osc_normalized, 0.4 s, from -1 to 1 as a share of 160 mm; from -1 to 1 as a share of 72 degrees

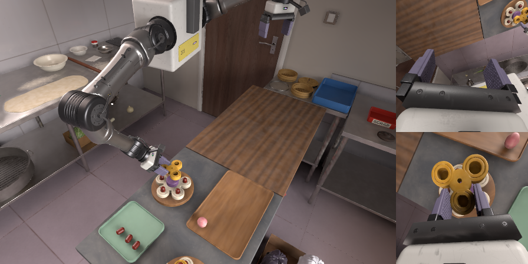R 161 -389 948, 67 28 -69, 38 -92 0, 42. L 449 -8 1462, 0 -2 -100, -68 -74 2, 94. Base. Camera 563 -977 1740, -30 71 -64, 91 41 3

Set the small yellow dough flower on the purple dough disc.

[-0.004, 0.003, -0.018, 0.001, 0.003, 0.000, 0.17, 0.000, 0.000, 0.000, 0.000, 0.000, 0.000, -1.00, 0.000, 0.000, 0.000]
